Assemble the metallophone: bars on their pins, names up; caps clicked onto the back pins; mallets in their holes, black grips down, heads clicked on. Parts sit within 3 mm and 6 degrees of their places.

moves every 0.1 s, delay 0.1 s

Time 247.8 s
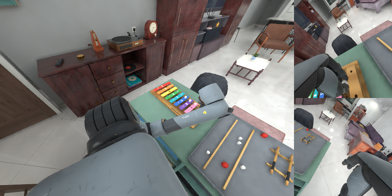C546 R619553154501600500589499546096t517487622i529606623m506607625r482607621e541569114 L582617342500600500439500421005t516465624i524442625m506444624r486457556e495621307 E562546

L498500506500501500500
L495501514500502500500
L492502523500503500500
L489502530500504500500
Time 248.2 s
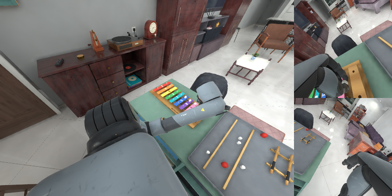C546 R619553154501600500589499546096t517487622i529606623m506607625r482607621e541569114 L580618348500600500437500422005t516465624i524442625m506444624r486457556e493621309 E562546

L486503538500506500500t502490497i499507497
L484504544500507500500
L483503549500507499500
L483503550500507499500
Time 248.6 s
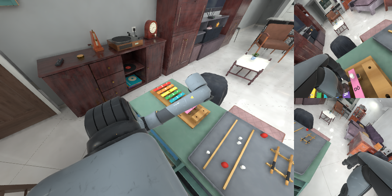C546 R619553154501600500589499546096t517487622i529606623m506607625r482607621e541569114 L574619364499600500431499428005t516465624i524442625m506444624r486457556e489619314 E562546

L483503548500507499500
L484503544500506500500
L488506535501505500500
L491509527501504499500
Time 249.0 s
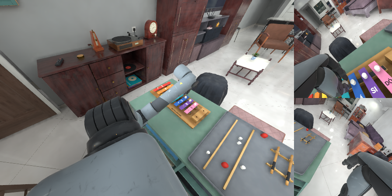C546 R619553154501600500589499546096t517487622i529606623m506607625r482607621e541569114 L567621385500600500423500436005t516465624i524442625m506444624r486457556e485615323 E562546

L494511515
L497510506
L499506501
L500502500
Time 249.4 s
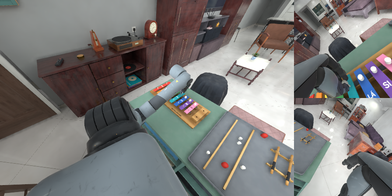C546 R619553154501600500589499546096t517487622i529606623m506607625r482607621e541569114 L565625390500600500422500437005t516465624i524442625m506444624r486457556e484615324 E562546

hold
hold
L501503500
L501505500
L500506500
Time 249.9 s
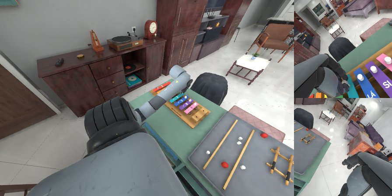C546 R619553154501600500589499546096t517487622i529606623m506607625r482607621e541569114 L566626390500600500422500437005t516465624i524442625m506444624r486457556e483615324 E562546

L500506499
L500506499
L500505500
L500503500
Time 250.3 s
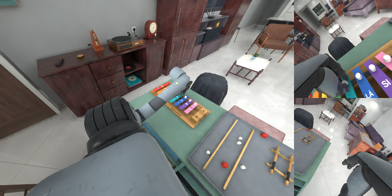C546 R619553154501600500589499546096t517487622i529606623m506607625r482607621e541569114 L566629390500600500422500437005t516465624i524442625m506444624r486457556e483615323 E562546

L500501500
hold
hold
Lt501495499i500504499m500502500
Lt500499500i500501500m500501500
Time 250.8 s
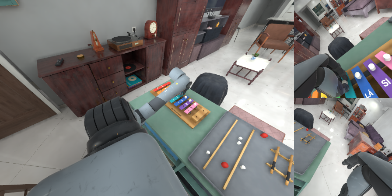C546 R619553154501600500589499546096t517487622i529606623m506607625r482607621e541569114 L566629390500600500422500437005t516465624i524442625m506444624r486457556e483616323 E562546

Lt500501500i500499500m500499500
L500500500t500501500i500498500m500498500
Lt500502500i500498500m500497500
Lt500502500i500497500m500497500
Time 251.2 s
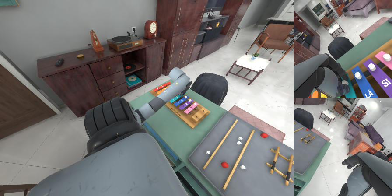C546 R619553154501600500589499546096t517487622i529606623m506607625r482607621e541569114 L566629390500600500422500437008t516467624i525441625m506443624r486457556e483616323 E562546

Lt500505500i501494500m500493500r500501504
Li500496500r500501505
Lt501502499i500497500r500501505
Lr500501505
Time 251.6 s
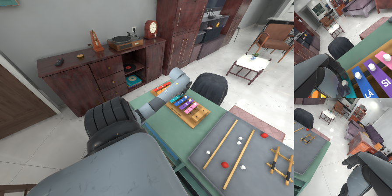C546 R619553154501600500589499546096t517487622i529606623m506607625r482607621e541569114 L566629390500600500422500437019t516471624i525436625m506437624r487458559e483616323 E562546

Lr500501505
Lr500501504
hold
hold
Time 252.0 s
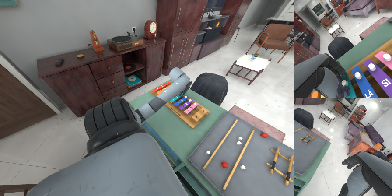C546 R619553154501600500589499546096t517487622i529606623m506607625r482607621e541569114 L566629390500600500422500437020t517471623i525435625m506435625r487460566e483616323 E562546

L500497500
L500491500
L500484500
L501479499
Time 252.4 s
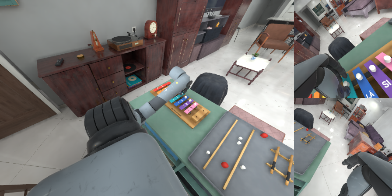C546 R619553154501600500589499546096t517487622i529606623m506607625r482607621e541569114 L566625389500600500422500437020t517471623i525435625m506435625r487460566e483615324 E562546

L505476494500501500500
L513475484500503501500
L521481474500504501500
L528489466500504500500
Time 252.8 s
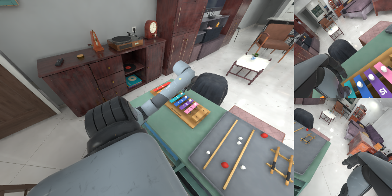C546 R619553154501600500589499546096t517487622i529606623m506607625r482607621e541569114 L571615383500600500420500440020t517471623i525435625m506435625r487460566e488613325 E562546

L531498461499504500500
L533503460500505500500
L533506459500505500500
L533506459500505500500
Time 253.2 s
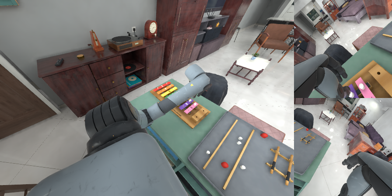C546 R619553154501600500589499546096t517487622i529606623m506607625r482607621e541569114 L585616365500600500416500446020t517471623i525435625m506435625r487460566e495614321 E562546

L533506459500506500500
L533506459499506499500
L533506459499505499500
L533506459500505500500
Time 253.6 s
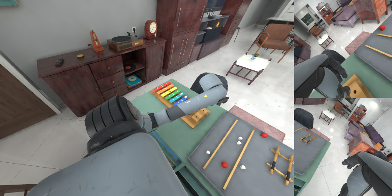C546 R619553154501600500589499546096t517487622i529606623m506607625r482607621e541569114 L599619347500600500412500453020t517471623i525435625m506435625r487460566e503615316 E562546

L533506459500505500500
L533506459500505500500
L533506459500505500500e518492497
L533506459500505499500e517490502
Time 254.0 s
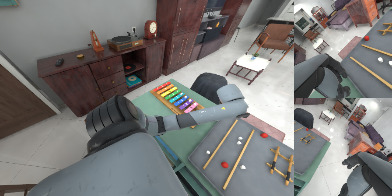C546 R619553154501600500589499546096t517487622i529606623m506607625r482607621e541569114 L612621331499600500409499459020t517471623i525435625m506435625r487460566e509613312 E562546

L531506461500505499500e518488503
L529507463499505500500e519487501
L525510469499504500500e516489500
L519514476500503499500e510492501
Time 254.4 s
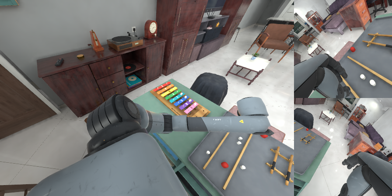C546 R619553154501600500589499546096t517487622i529606623m506607625r482607621e541569114 L627625313499600500406499466020t517471623i525435625m506435625r487460566e519607313 E562546

L511515485500502499500e504495502
L504513495e500499501
L501509499
L500504500
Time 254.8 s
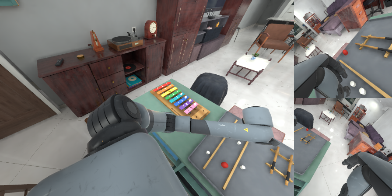C546 R619553154501600500589499546096t517487622i529606623m506607625r482607621e541569114 L630631309500600500405500468020t517471623i525435625m506435625r487460566e521606313 E562546

hold
hold
hold
L502505499t500502500i500499500m500498500
L503510497
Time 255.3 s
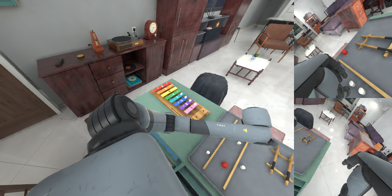C546 R619553154501600500589499546096t517487622i529606623m506607625r482607621e541569114 L630631309500600500405500468020t517471623i525435625m506435625r487460566e520606313 E562546

L503513496
L502515498e499500502
L501513499e499499505
L500509501
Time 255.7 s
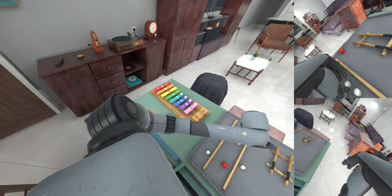C546 R619553154501600500589499546096t517487622i529606623m506607625r482607621e540569114 L631637308500600500405500468023t517473623i525434625m506433625r487460566e520606312 E562546

L500506500
L500504500
Li500499500
hold
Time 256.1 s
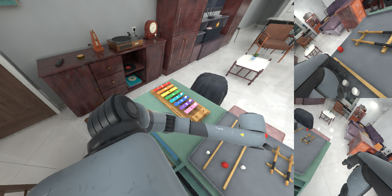C546 R619553154501600500589499546096t517487622i529606623m506607625r482607621e541569114 L632639308500600500405500468023t517473623i525434625m506433625r487460566e520606313 E562546

hold
L500501500t500496500i500504500m500505500
L500500500
Li500505500m500505500
Lt500497501i499506500m500505500
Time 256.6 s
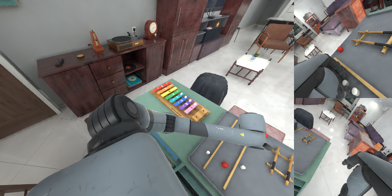C546 R619553154501600500589499546096t517487622i529606623m506607625r482607621e541569114 L632639308500600500405500468017t517470623i525436625m506438625r487460566e520606313 E562546

L499500500t500497501i499506500m500505500
Lt500496500i499507499m500505500
Lt500494500i499507500m500505500
L500500500t500498500i500502500m500505500
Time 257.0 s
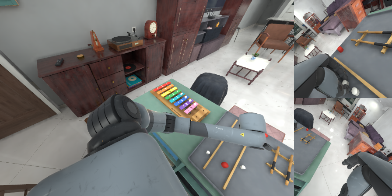C546 R619553154501600500589499546096t517487622i529606623m506607625r482607621e541569114 L631639308500600500405500468008t517467624i524442625m506444625r487460566e520606313 E562546

L500496500t500496499i500503499m500501500
L500491500t501492497i500504497m500501498r500500499
L500485501t502488496i500506497m500502497r500500497
L498481503t502491497i500505498m500502498
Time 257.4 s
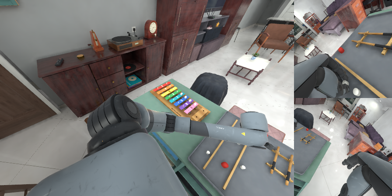C546 R619553154501600500589499546096t517487622i529606623m506607625r482607621e541569114 L631635308500600500405500468005t516466624i524442625m506445624r487460565e521606313 E562546

L492478510r500500497
L485477518t501493498i499506498r500500497
L478482528r500500497
L472488536
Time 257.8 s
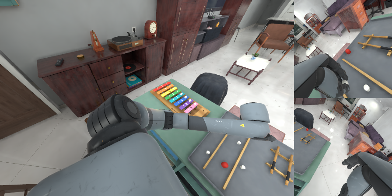C546 R619553154501600500589499546096t517487622i529606623m506607625r482607621e541569114 L627627313500600500405500468005t517465623i525442625m506445624r487460562e519605317 E562546

L468494540t501492498i499507498m500503499r500500497
L467496541
L466498542t502491498r500499498
L467498542t501492498m500502500
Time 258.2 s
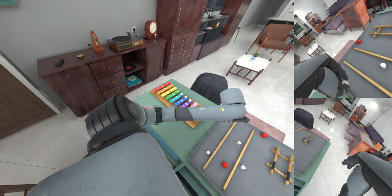C546 R619553154501600500589499546096t517487622i529606623m506607625r482607621e541569114 L613624331500600500405500468005t517466624i524442625m506446624r487460558e507607324 E562546

L467498541t501493498m500501500r500499499
L467498541r500499499
L467498541r500499499
L467498542
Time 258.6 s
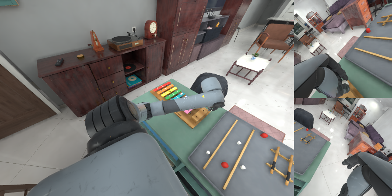C546 R619553154501600500589499546096t517487622i529606623m506607625r482607621e541569114 L597623351500600500405500468005t517466624i524442625m506445624r487458557e491608332 E562546

L467498542
L467498541
L466498542t502491498m500502499
L466498541t502490497r500499500
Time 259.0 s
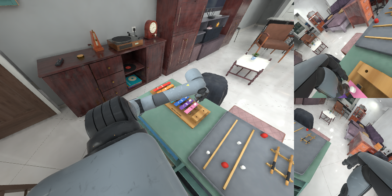C546 R619553154501600500589499546096t517487622i529606623m506607625r482607621e541569114 L584622368500600500405500468005t517466624i524442625m506446624r487458557e482606335 E562546

L467498541i499507498m500503499
L467498541t502490497
L469498539i499508497
L470499537t501490497
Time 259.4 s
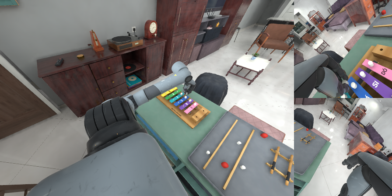C546 R619553154501600500589499546096t517487622i529606623m506607625r482607621e541569114 L569621386500600500405500468005t517465624i524442625m506446624r486457557e473602338 E562546

L476502530
L482506523500500500500
L489510513
L495510505
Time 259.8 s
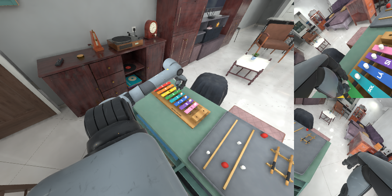C546 R619553154501600500589499546096t517487622i529606623m506607625r482607621e541569114 L560623398500600500405500468004t517465624i524442625m506446624r486457557e468600340 E562546

L499506501t502492498m500502499
Lt501493498i499506498m500501499
hold
hold
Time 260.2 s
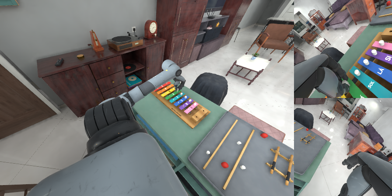C546 R619553154501600500589499546096t517487622i529606623m506607625r482607621e541569114 L559625399500600500405500468005t517466624i524442625m506446624r486457557e468600340 E562546

L502503500
L503505500
L502506500
L501505500
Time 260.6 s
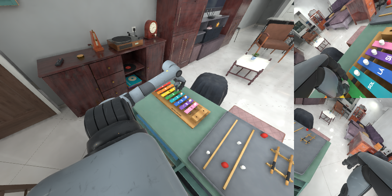C546 R619553154501600500589499546096t517487622i529606623m506607625r482607621e541569114 L560626399500600500405500468005t517466624i524442625m506445624r486457557e468600340 E562546

L500505500
L500505500
L500504500
hold
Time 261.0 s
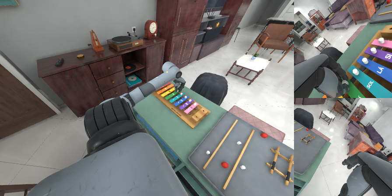C546 R619553154501600500589499546096t517487622i529606623m506607625r482607621e541569114 L560629399500600500405500468005t516466624i524442625m506445624r486457557e469601339 E562546

hold
L500500500
Lt501494499i500505499m500501500
Lt500498500i500502500
Lt500501500i500499500m500499500
hold
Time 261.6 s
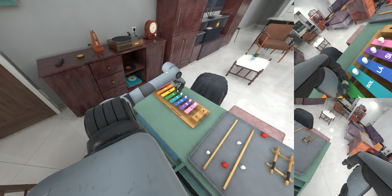C546 R619553154501600500589499546096t517487622i529606623m506607625r482607621e541569114 L560629399500600500405500468006t516467624i524442625m506445624r486457557e469601339 E562546

Lt500502500i500498500m500497500
Lt500502500i500497500m500497500
Lt500505500i501494500m500492500r500501501
Lm500493500r500501505
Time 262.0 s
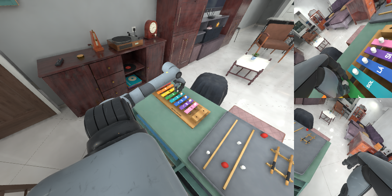C546 R619553154501600500589499546096t517487622i529606623m506607625r482607621e541569114 L560629399500600500405500468011t516468624i525440625m506443624r486457557e469601339 E562546

Lt501502499i500497499r500501505
Lm500498500r500501505
Lr500501505
Lm500499500r500501504
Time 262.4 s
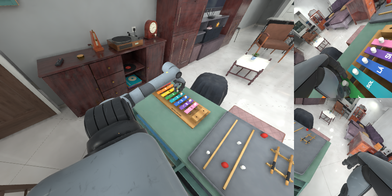C546 R619553154501600500589499546096t517487622i529606623m506607625r482607621e541569114 L560629399500600500405500468020t517472623i525435624m506436624r487458562e469601339 E562546

Lr500501503
L500494500
L500487500
L500481499
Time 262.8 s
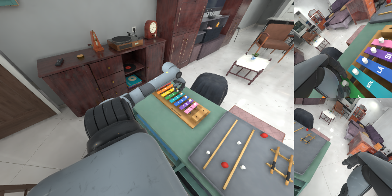C546 R619553154501600500589499546096t517487622i529606623m506607625r482607621e541569114 L560628399500600500405500468020t517472623i525435624m506435624r487460566e469601339 E562546

L502477497
L508474488
L515476478500499500500
L522485468
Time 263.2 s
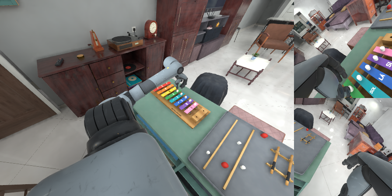C546 R619553154501600500589499546096t517487622i529606623m506607625r482607621e541569114 L562618396500600500405500468020t517472623i525435624m506435624r487460567e469599341 E562546

L527494461500499500500
L529501457
L529504456500499500500
L529505457500499500500
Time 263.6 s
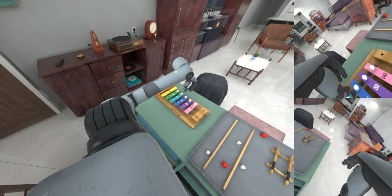C546 R619553154501600500589499546096t517487622i529606623m506607625r482607621e541569114 L574615378500600500406500466020t517472623i525435624m506435624r487460567e475602339 E562546

L530506456499499500500
L530506456
L530505456500499500500
L529505456
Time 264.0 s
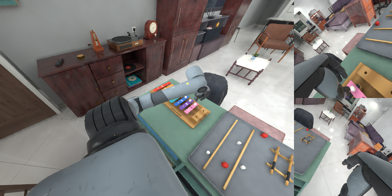C546 R619553154501600500589499546096t517487622i529606623m506607625r482607621e541569114 L585617361500600500406500465020t517472623i525435624m506435624r487460567e482605336 E562546

L529506456500499500500
L529506456
L529506457500499500500
L529505457500499500500
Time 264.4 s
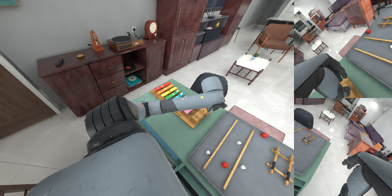C546 R619553154501600500589499546096t517487622i529606623m506607625r482607621e541569114 L598620341500600500407500463020t517472623i525435624m506435624r487460567e493607331 E562546

L530505456500499500500
L530505456500499499500
L529506456500499499500
L527506459500499500500
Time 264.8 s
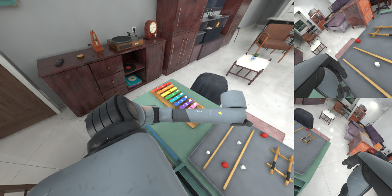C546 R619553154501600500589499546096t517487622i529606623m506607625r482607621e541569114 L611622322500600500408500462020t517472623i525435624m506435624r487460567e506608324 E562546

L525507462500499500500
L520511470
L514515479
L507515489
